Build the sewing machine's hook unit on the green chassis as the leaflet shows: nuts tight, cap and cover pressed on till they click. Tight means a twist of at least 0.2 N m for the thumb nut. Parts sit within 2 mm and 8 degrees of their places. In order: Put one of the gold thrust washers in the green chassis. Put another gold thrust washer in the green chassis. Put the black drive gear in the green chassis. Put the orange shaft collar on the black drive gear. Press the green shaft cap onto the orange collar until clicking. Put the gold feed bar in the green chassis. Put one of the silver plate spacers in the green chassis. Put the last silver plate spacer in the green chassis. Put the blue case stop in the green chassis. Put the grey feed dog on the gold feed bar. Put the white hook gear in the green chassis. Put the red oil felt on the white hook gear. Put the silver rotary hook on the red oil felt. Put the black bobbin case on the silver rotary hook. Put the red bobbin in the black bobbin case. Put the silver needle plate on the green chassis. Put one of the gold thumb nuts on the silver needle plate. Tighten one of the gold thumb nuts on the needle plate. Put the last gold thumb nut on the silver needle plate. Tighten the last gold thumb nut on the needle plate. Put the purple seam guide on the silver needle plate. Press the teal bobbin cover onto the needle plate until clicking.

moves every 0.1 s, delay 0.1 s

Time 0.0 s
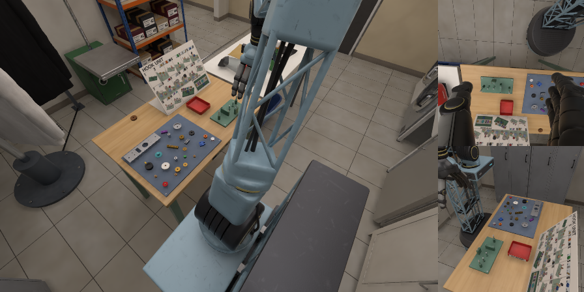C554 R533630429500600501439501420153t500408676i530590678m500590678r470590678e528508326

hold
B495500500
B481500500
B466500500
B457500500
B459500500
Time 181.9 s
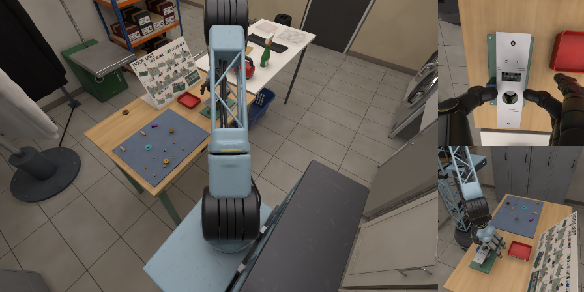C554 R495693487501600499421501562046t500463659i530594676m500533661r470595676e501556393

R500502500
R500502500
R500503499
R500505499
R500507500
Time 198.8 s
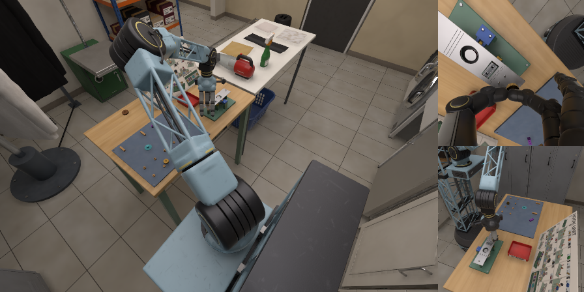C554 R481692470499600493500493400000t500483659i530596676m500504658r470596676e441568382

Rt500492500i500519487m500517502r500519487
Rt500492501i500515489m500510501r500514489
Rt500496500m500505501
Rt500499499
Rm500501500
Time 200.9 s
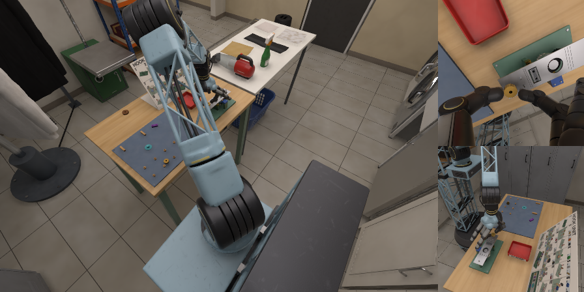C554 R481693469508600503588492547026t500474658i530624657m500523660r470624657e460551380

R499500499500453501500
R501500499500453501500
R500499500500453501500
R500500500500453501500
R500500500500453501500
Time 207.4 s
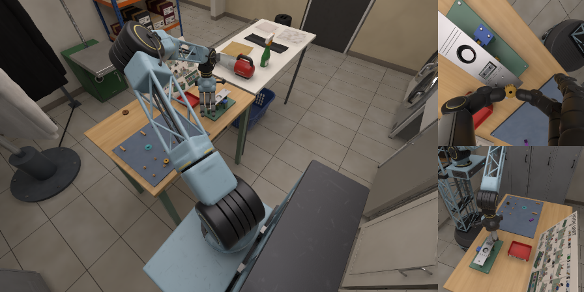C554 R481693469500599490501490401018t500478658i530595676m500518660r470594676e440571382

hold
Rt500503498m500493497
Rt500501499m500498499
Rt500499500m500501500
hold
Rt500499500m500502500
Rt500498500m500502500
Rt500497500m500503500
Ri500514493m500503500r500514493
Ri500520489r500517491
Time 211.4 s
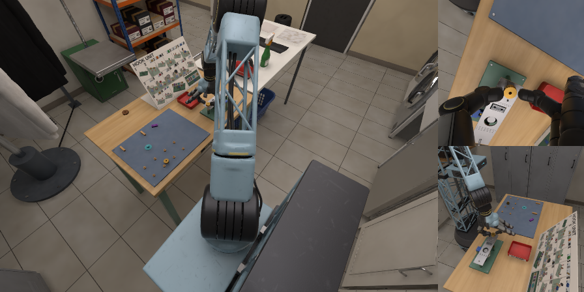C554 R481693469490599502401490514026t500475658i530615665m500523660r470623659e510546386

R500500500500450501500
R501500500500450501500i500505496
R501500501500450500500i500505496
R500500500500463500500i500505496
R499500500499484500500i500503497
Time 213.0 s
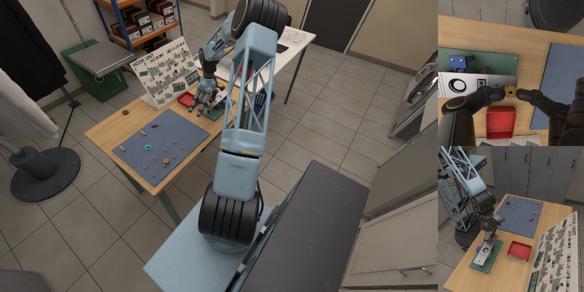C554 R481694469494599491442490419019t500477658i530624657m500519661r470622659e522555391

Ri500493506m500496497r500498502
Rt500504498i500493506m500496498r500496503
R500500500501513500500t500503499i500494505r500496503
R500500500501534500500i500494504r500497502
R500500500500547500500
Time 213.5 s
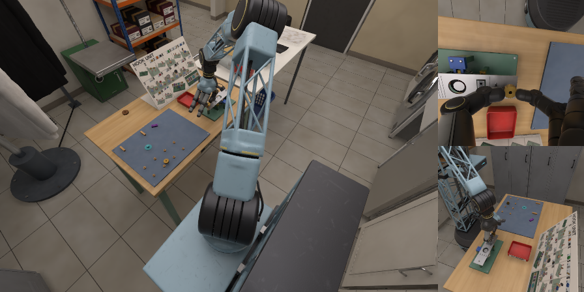C554 R481694469494599492437490423018t500477657i530618663m500518660r470615665e522554390

R499500500500550500500i500496503
R499500500500550500500t500503499i500495503m500495498r500504497
R499500500500551500500i500494504m500494498r500503498
R499500500500551500500t500504498i500494504m500493497r500502499
R500500500500549499500t500505498i500493504r500499500
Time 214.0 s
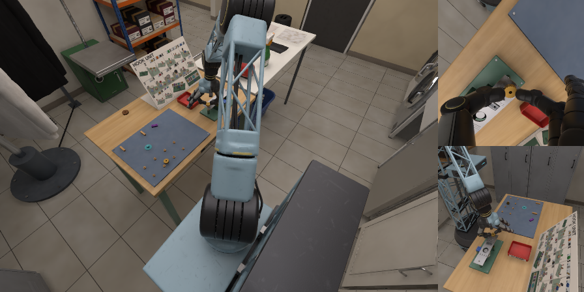C554 R481694469489599501401489504018t500477657i530609669m500518660r470612668e512547387

R500500499499548499500i500493504m500492497r500497502
R500500499500548500500i500494503r500495503
R500501499500548500500i500494503r500493504
R500501500500548499500
R499501500499548499500i500495502r500494503
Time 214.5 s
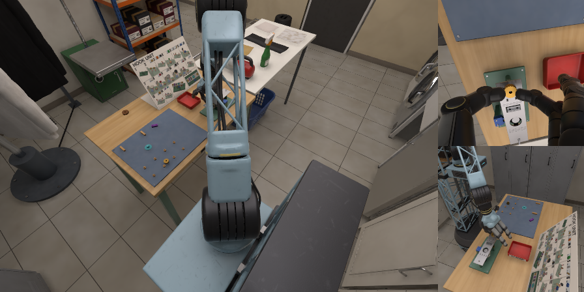C554 R481693470493599509443489581018t500478658i530600674m500518660r470607670e495542383

R499501500500547499500r500494503
R500501500500546499500m500492496r500494503
R500501499500546499500r500494503
R500501499500546499500
R500501500500546499500
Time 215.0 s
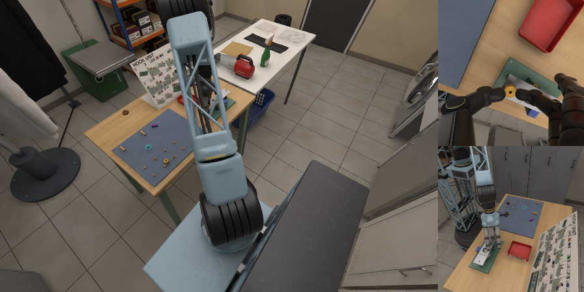C554 R481693470502599510527489596018t500478658i530595676m500518660r470598675e475544380

R500501500500546499500
R500501499500546500500
R500501499500546500500
R501501500500546499500
R500501499500547499500
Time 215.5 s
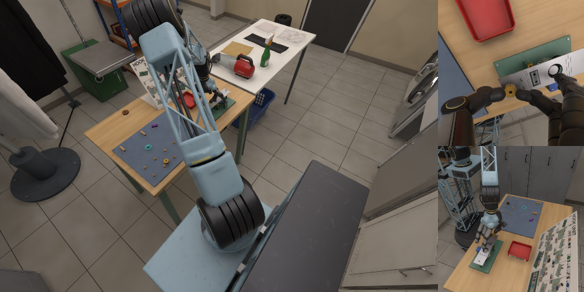C554 R481693470509599505590490541017t500478658i530595676m500518660r470596676e457551379

R500501499500548499500
R500501499500548500500
R501501499500548500500
R501501499500548500500
R500501500499548499500
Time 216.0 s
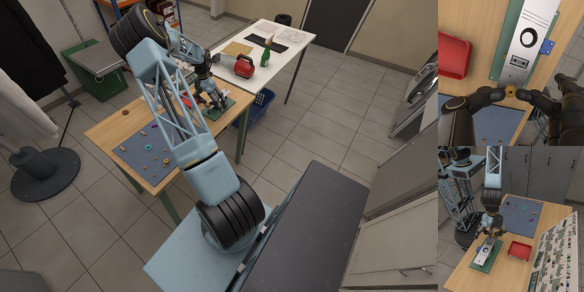C554 R481693469509600496589490455017t500478658i530595676m500518660r470596676e446561380

R500501500499548499500
R500501499500548500500
R500501499500548500500
R500501500500541500500
R500501500500522499500
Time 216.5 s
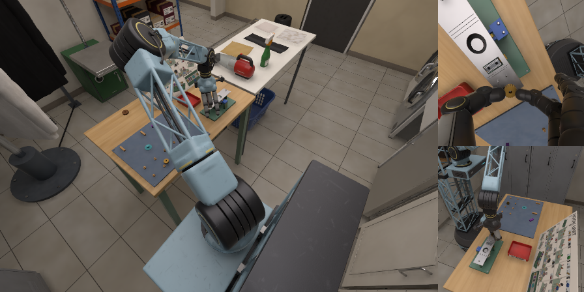C554 R481693469502599490520490402017t500478658i530595676m500518660r470596676e441569382

R500501500500506500500
R500501500500500500500
hold
Rt500503499m500495498r500499500
Rt500501500m500499500r500499500
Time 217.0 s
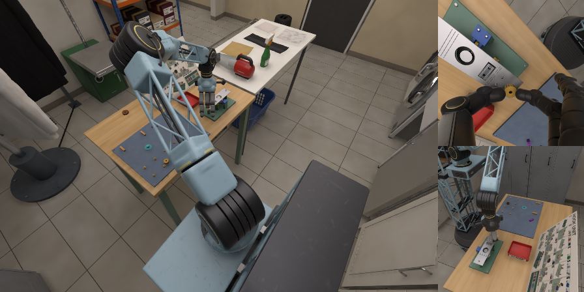C554 R481693469500600490499490400017t500478657i530595676m500518660r470596676e440571382

Rt500499500m500501500r500501500
Rr500501500
Rt500498500m500502500
Rt500498500
Rt500496500m500504500
Rt500498500i500504498r500503498
Ri500515492r500515491
Ri500520488r500517490
R500499499500493500500i500519488r500516490
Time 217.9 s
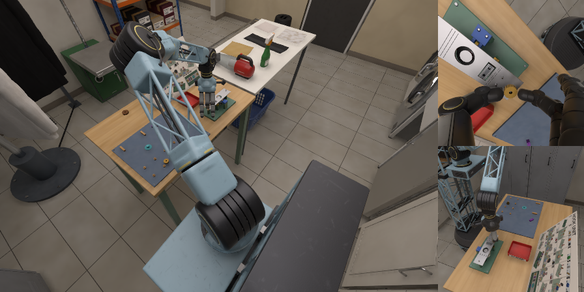C554 R481694469500599490500490401025t500474657i530604671m500523660r470605671e440571382

R500499499500474500500i500515489r500514490e512486500
R500499499500458500500r500511491
R500498500500453500500i500506495r500508494
R499499500500452500500
R499500500500452500500
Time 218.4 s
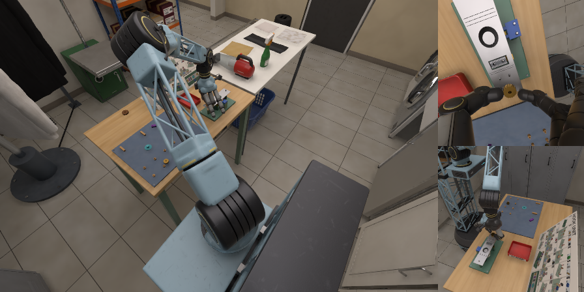C554 R481693469506599492557490419026t500474657i530623658m500523660r470624658e445565382

R501500499500452500500
R500500499500453500500
R499499500500453500500
R500499500500452500500
R500500500500452500500
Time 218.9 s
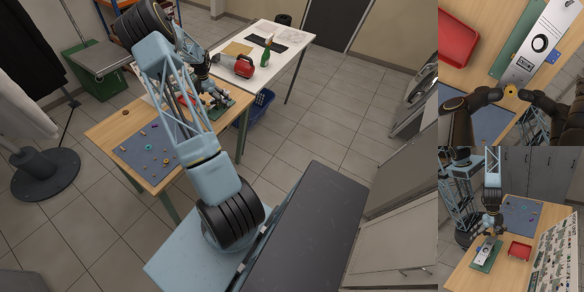C554 R481693469511599500599489495026t500474657i530624657m500523660r470624657e452556380

R500500499500453501500
R500500499500453501500
R501499500500452500500
R499499500500452500500
R499500499500453501500
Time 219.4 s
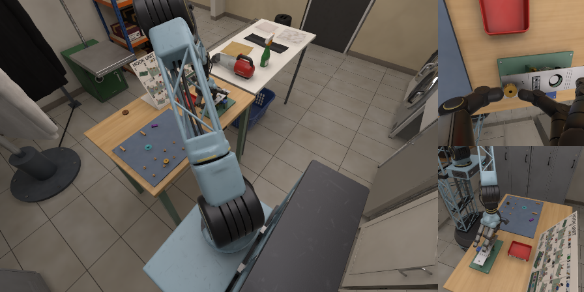C554 R481693470508599508565489575026t500474657i530624657m500523660r470624657e466547379

R500500499500453501500
R501500500499452501500
R500499500499452501500
R501499499500453501500
R501500499500453501500
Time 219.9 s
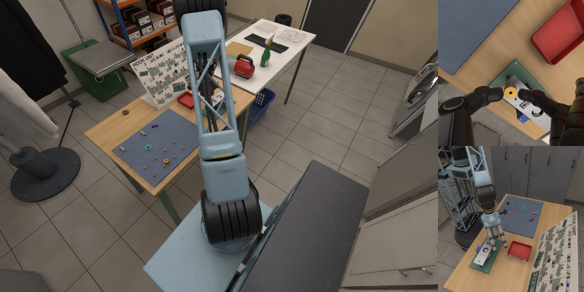C554 R481693469499599510482490598026t500474657i530624657m500523660r470624657e485542381

R501500499500452501500
R501501500499452501500
R501500500499453501500
R500500500500453501500
R500500500500452501500
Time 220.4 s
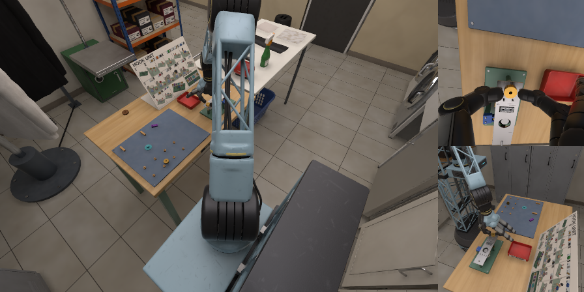C554 R481693469491600505412490547026t500474657i530624657m500523660r470624657e505544384

R501500500499452501500
R501500501499451500500
R501500500500450500500
R500500499500450501500
R500500500500464501500
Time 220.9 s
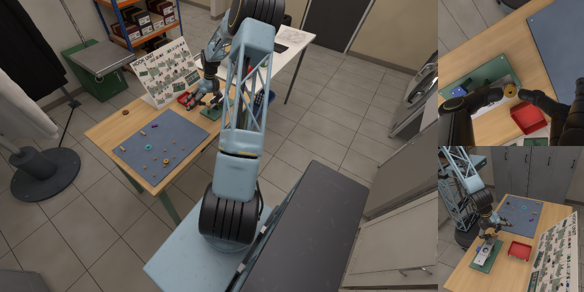C554 R481693469491600496410490458026t500474657i530624657m500523660r470624657e520551388

R500501501500484500500
hold
R499500499
hold
hold
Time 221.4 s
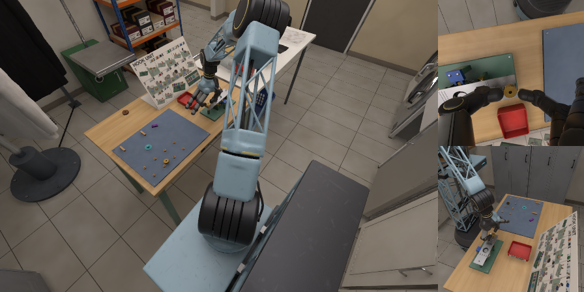C554 R481694469492600494422490438026t500474657i530624657m500523660r470624657e523554390

R500500500m500499500
R500500500499500500500t500504501m500496500
Rt500505500m500495500
Rt500505500m500495500
R500500500t500499500m500495500
Rt500500499m500498499
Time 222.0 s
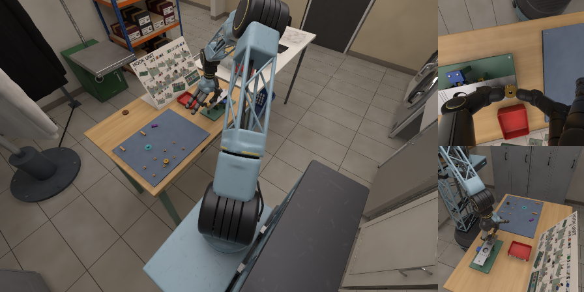C554 R481694469492599493422490438019t500477658i530624657m500519661r470624657e523554390

Rt500502498i500497502m500496497r500498502
Rt500503498i500494505m500495497r500495504
Rt500504498i500493506m500494497r500493506
R500500500500513500500i500493506m500493497r500492506
R500500500500533500500t500505498i500492506m500492496r500492506
R500500500500546499500i500492506m500491496r500492506
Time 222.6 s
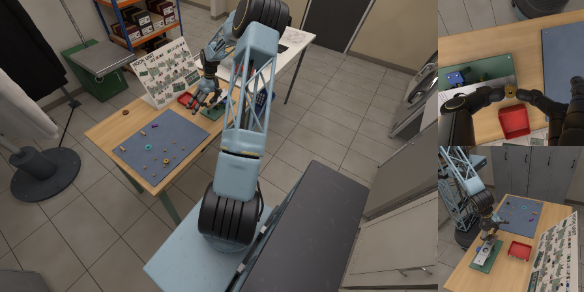C554 R481694469492599494418489444019t500477657i530617663m500519660r470618663e523553390

R500500500500550499500i500492505r500492505
R500500500501550500500i500492505r500492505
R500500500501549500500i500492505r500492505
R500500500500549500500i500492505r500492505
R500501500499548499500i500493504
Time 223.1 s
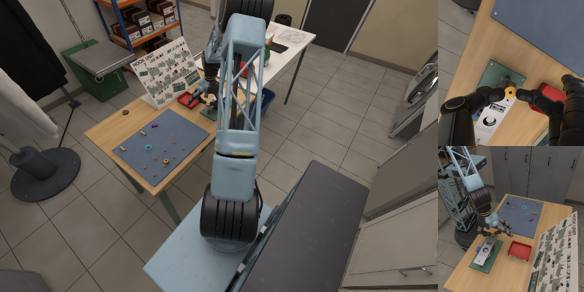C554 R481694469490599503405489529019t500477658i530605671m500519660r470605671e511546386

R500501500500548499500
R500501500500548499500
R500501500500547500500
R501501500500547500500
R501501500500548499500
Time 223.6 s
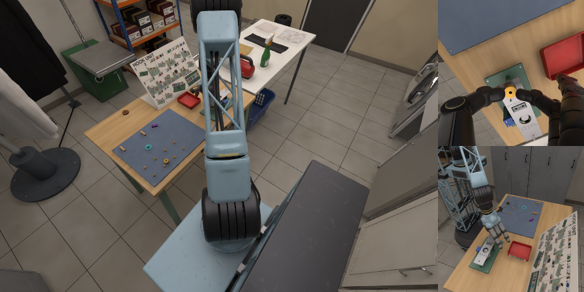C554 R481694470496599510464489593019t500477658i530598675m500519660r470599675e493542382

R501501499500548499500
R501501499500548499500e464507496
R501501499499548499500
R501501499499548499500
R501501499500547499500
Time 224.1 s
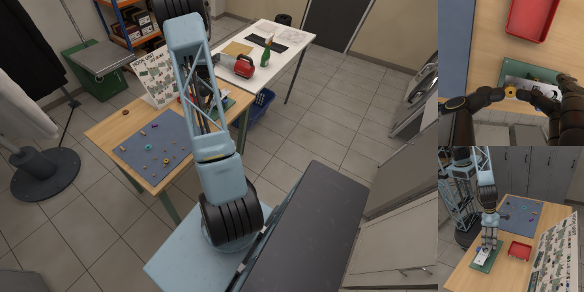C554 R481693470505599509551489585019t500477658i530598675m500519660r470599675e473545380

R501501499500547499500
R501501499500548499500
R501501499500548499500
R501501499500548500500
R501501499500548500500
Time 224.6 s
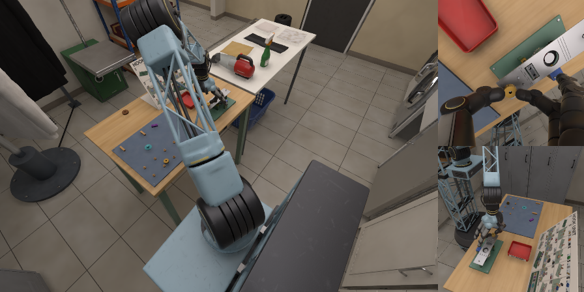C554 R481693470510599502599489513018t500477658i530598675m500518660r470599675e456553379

R501501499500548499500
R500501499500547499500
R500501499500547499500
R500501499500548500500
R500501499500548500500
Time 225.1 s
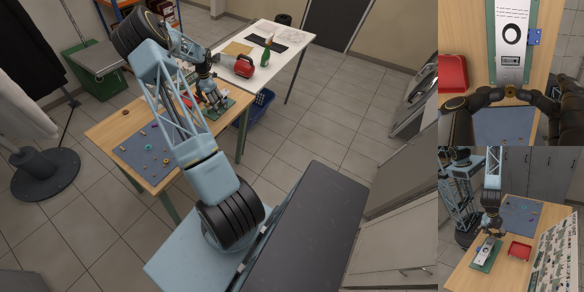C554 R481693469508599493572490431018t500477658i530598675m500518661r470599675e446562381

R500501499500548500500e488517504
R500501499499545499500e477528502
R500501500500529499500e480523500
R500501500500511500500
hold
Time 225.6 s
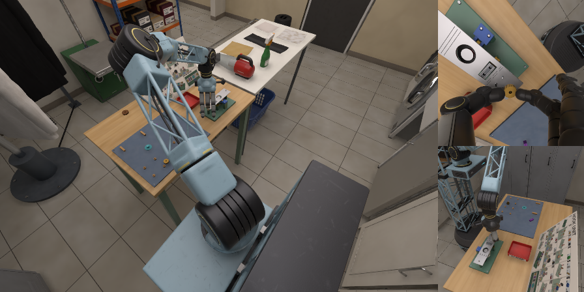C554 R482694469501599490501490401019t500477658i530598675m500518661r470599675e438573382

hold
Rt500502499i500499500m500495497
Rt500501500i500499500m500499500
Rt500499500i500501500m500501500
Ri500501500
Rt500498500m500502500
Rt500498500m500502500
Rt500496500m500503500
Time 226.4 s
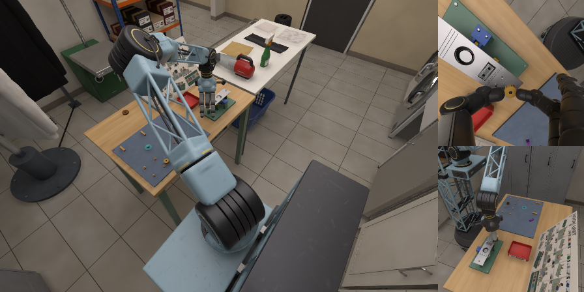C554 R481694469500599490500490401021t500476658i530598675m500520661r470599675e438573382

Rt500497500i500503498m500503500r500503498
Rt500499500i500514492r500513492
Rt500501500i500516490r500519487
R500499500500491500500i500514491r500518487
R500499499500473500500i500510493r500512490
R500499499500458500500i500510492r500507494
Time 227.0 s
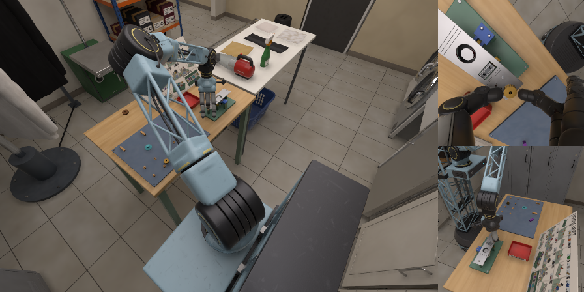C554 R481694469501599490510490401026t500474657i530615665m500523661r470618662e438573382

R500500499500453500500r500504496e514479497
R499499500500453500500i500505496r500503498
R500499500500453500500i500503497
R499500499500452500500
R499499500500453500500i500503497
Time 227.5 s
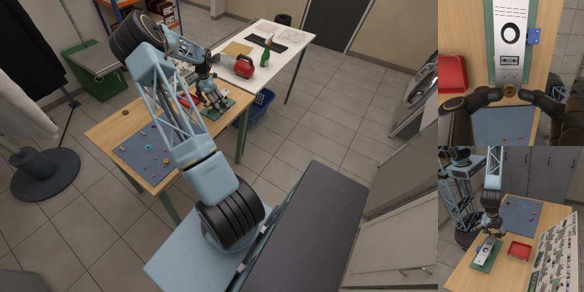C554 R482694469509599494583489445026t500474657i530622659m500523661r470625656e444564381

R500499500500453500500
R500500499500453500500
R499500499500453501500i500504496
R500499499500453501500
R500499500500453500500
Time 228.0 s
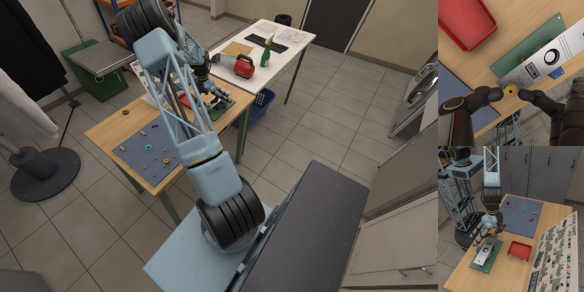C554 R481694469510599503595489530026t500474657i530622659m500523661r470625657e454554379

R500500500500453500500i500503497
R500500500500453501500
R500499499500453501500i500503497
R500499499500453501500
R500500499500453501500
